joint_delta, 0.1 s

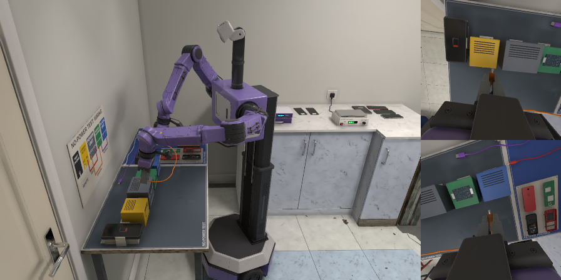R joints 150 -11 32 104 -11 -50 88, 464 -24 202, 16 -8 -98, -42 -91 1, 10. L joints 109 47 65 84 -53 -85 33, 604 274 201, 16 -8 -98, -42 -91 1, 10. Torso joints 814. Base. Camera 724 1368 944, -32 -83 -46, -93 36 0

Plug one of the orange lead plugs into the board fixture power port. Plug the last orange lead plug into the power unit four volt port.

R492503496494499499495490 L495490500486503499496490 B477499541
